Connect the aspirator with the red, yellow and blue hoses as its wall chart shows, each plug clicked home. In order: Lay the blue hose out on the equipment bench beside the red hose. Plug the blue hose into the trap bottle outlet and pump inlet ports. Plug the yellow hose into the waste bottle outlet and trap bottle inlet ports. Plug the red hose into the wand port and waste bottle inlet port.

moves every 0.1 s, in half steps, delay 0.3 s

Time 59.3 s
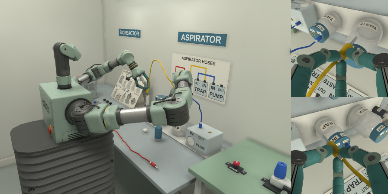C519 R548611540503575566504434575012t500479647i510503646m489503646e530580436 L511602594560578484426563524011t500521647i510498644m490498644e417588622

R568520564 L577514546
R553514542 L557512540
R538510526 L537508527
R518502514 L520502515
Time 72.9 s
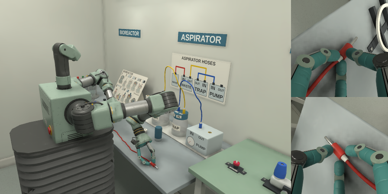C519 R512673487540571442460571558023t500480647i517509647m483509647e527589480 L429674604459570558459429557011t500521647i510498644m490498644e423594619

Ri488497495m511498496
Ri487497495m512498496
Ri486496494 L499498498
hold
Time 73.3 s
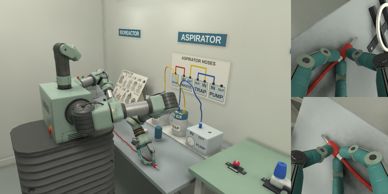C519 R512674486540571442459571558012t500479647i510502645m490502645e527590480 L429674604459570558460429557011t500521647i510498644m490498644e423594619

hold
hold
R499482498504500502500 L499484498495500497500
R499464498509500505500 L499464498492500493500
R499432498519500511500 L500432497483500488500
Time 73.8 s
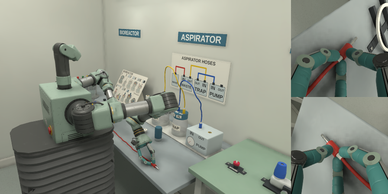C519 R512674486540571442459571558012t500479647i510502646m490502646e527590480 L429674604459570558459429557011t500521647i510498644m490498644e423594619

R497404500526500517500 L500402497475500481500
R498372501534500524500 L501372494466500476500
R495350504539500528500 L501350494462498471500
R490344510546502530500 L499346496457498468500
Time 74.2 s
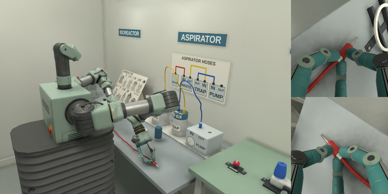C519 R512668487537576446457565562011t500479647i510502646m490502646e528583472 L430668603461575554457434561011t500521647i510498644m490498644e415587622

R482350519553506532500 L497350500453496463500
R472368535559512533500 L494368505449492458500
R461384554564516536500 L491382512446486454500
R449400571570520537500 L485400517442480449500e340534494
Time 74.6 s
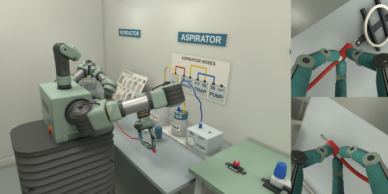C519 R511645488524591465449542575011t500479647i510502646m490502646e528568447 L430645602475590535447457573011t500521647i510498644m490498644e390575626

R440412583574524539500 L485412522440478446500e349548486
R441422593572528537500e506542465 L490422523442476446500
R448428599567528534500e507538487 L503432526448476450500
R467438613557528527500 L526444530458474457500
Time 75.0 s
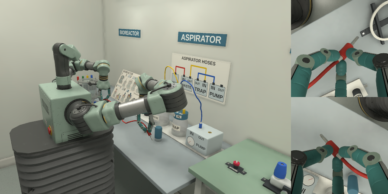C519 R504627499503600500452501587011t500479647i510502646m490502646e527571432 L430626603499600504435496576011t500521647i510498644m490498644e362579626

R486448621548528519500 L547456534467474465500
R503460627534528511500 L568470535479474473500
R516468624525528506500e522548605 L580480537487476480500
R525472628520526502500e520580639 L591486538493476485500
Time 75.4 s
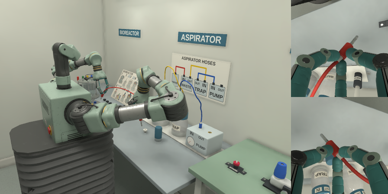C519 R496615517489592537469462587011t500479647i510502646m490502646e529576433 L432616607528593478430536561011t500521647i510498644m490498644e349585624

R529472635517528502500e514602660 L598486540494476487500
R533472645518530501500e498590662 L607486543494474487500
R533470649518532501500e481564657 L609486544493472485500
R533470652517534499500e469544649 L611486545495472484500
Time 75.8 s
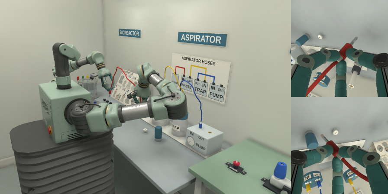C519 R498610539493586551483449584011t500479647i510501646m490502646e532585453 L445612614542587475427549548011t500521647i510498644m490498644e356584626

R533468652517534499500e460532641 L610484543495472484500
R533468652517532499500e451522638 L610484543495472484500
R533470652517532499500e443514631 L611484545495472484500
R537474647516530498500e437508623 L610488546494472487500
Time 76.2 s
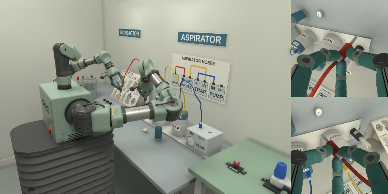C519 R504605564501581559499441581011t500479647i510501646m490502646e528594478 L464611622552583479425556534011t500521647i510498644m490498644e368583628

R543480639515528496500 L608492547494476487500
R554488623512522496500 L605498550497480490500
R566496606510516497500 L603506554498486491500
R574504587508510497500 L598512553501490494500
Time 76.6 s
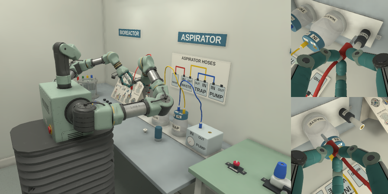C519 R510601589512576564513435574011t500479647i510501646m490502646e518596498 L482608630561578485425563521011t500521647i510498644m490498644e381582629

R574512569 L585516550
R565512551 L568514541
R549508533 L548512531
R531502517 L529506518
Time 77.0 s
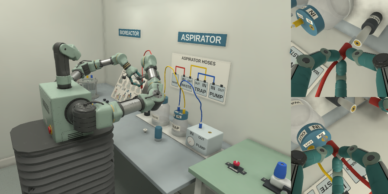C519 R521601607518573566520431570011t500479647i510501646m490502646e510594509 L499610639565575488427567514011t500521647i510498644m490498644e397583627

R515498506
hold
R500496497
hold
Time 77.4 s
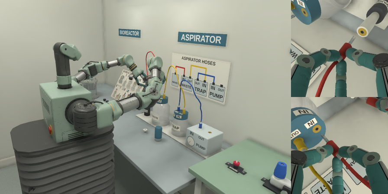C519 R529603614519572567519431569011t500479647i510501646m490502646e507593512 L508612645566574489427567513011t500521647i510498644m490498644e405583625

hold
hold
hold
R499496493
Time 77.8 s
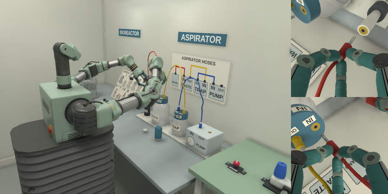C519 R529603614519572567519430569011t500479647i510501646m490502646e507593512 L508612645566574489427567513011t500521647i510498644m490498644e405583625

hold
hold
hold
hold
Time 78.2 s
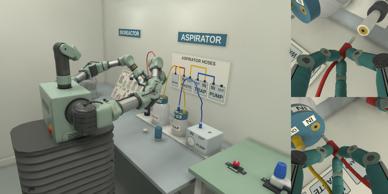C519 R529603614519572567519430569011t500479647i510501646m490502646e507593512 L508612645566574489427567513011t500521647i510498644m490498644e405583625

hold
hold
hold
R496502495 L498500497501500502500
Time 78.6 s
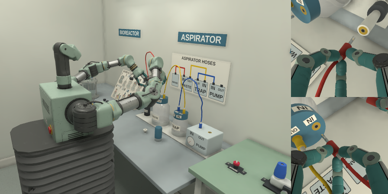C519 R530603614519572567519430569011t500479647i510501646m490502646e507593512 L508612645566574489427567513011t500521647i510498644m490498644e405583625

R496506495498500501500 L496504495502500503500
R495514497 L496510495504500505500
R496518498497500502500 L495516497505500506500
R496522498 L495518497505500506500
R496522498 L495520497505500506500
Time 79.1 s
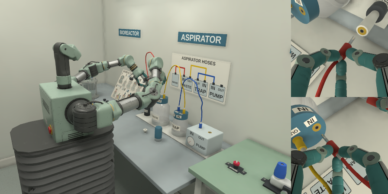C519 R529604614519572566519431570011t500479647i510501646m490502646e507593512 L508613645565575490426566514011t500521647i510498644m490498644e405583625

R498520497 L496518495
R498518494 L498518497
R499514496 L499514496
R499510496 L499510496
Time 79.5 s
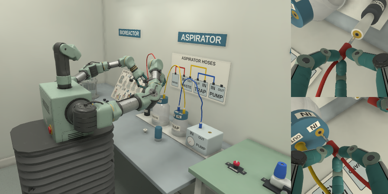C519 R529608614518573566520432570011t500479647i510501646m490502646e507596512 L507617645562578492424563516011t500521647i510498644m490498644e405584625

hold
hold
hold
hold
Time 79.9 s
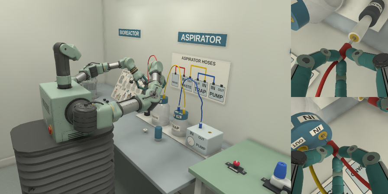C519 R529611614519573566520432570011t500479647i510501646m490502646e508598512 L507620645562578492424563516011t500521647i510498644m490498644e404585626

hold
R499510496 L499510498
R499522496 L499522498
R498534494 L498534497
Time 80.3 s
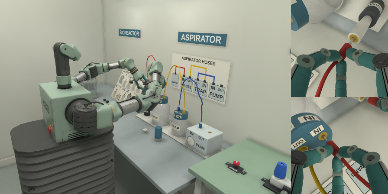C519 R529611614519573566520432570011t500479647i510501646m490502646e508598512 L507620645562578492424563516011t500521647i510498644m490498644e404585626

R498538494 L498538497
R499548496 L498546497
R500558497i487494493m512495494 L499550498
R500556497m513492493 L499554498i489505494
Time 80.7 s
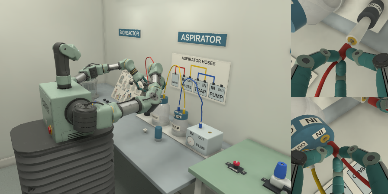C519 R528613613519572567519431570012t500479647i509503646m490504646e508601511 L507623645563577492424563516011t500521647i509497644m490497645e404588626

R502564496i488492493m513493494 L499562498i489506494
R504570499 L500562500
R504572499 L500554500
R504562505 L502558499
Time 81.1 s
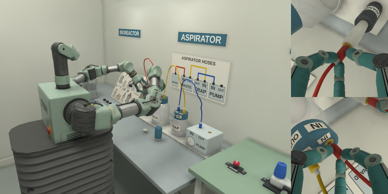C519 R528616613520571568518429568017t500479647i508510646m488512648e509605510 L506627645564577493425564516014t500521647i508492645m489493645e403591627

R502558503 L502558499
L504558499
R505552506 L506552501
R505534509 L507534499
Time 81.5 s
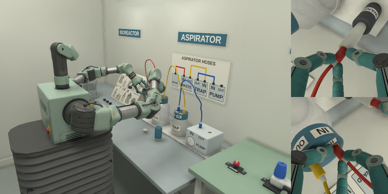C519 R528620612520570569518428568020t500480647i507513646m487515648e509608509 L505628645566575493426566516018t500521647i508488644m488489645e402592627

R506514511 L510514500
R507492512491500507500 L512494499
R506478511 L512478499e518468491
R502480506 L508478497e515474493
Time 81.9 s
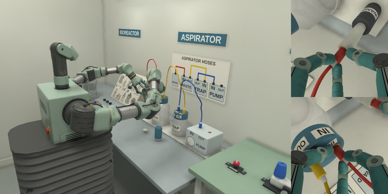C519 R528620612520570568518429568019t500480647i507512646m488514648e509607509 L505628645565576493426565516017t500521647i508489645m488489645e402592627

R498484501i488494494m513495494 Li488505494
Ri487499494m512499495 Li487502494m511501495
Li486500494m510499496
Ri487501495
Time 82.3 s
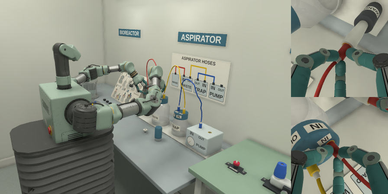C519 R529617614518573566520432570011t500480647i509500645m489503647e508603511 L507626645562578492424563515011t500521647i511498644m491498644e404588626

R498492494m513501495 Li487499494
L498490494502500499500m511499495
hold
hold
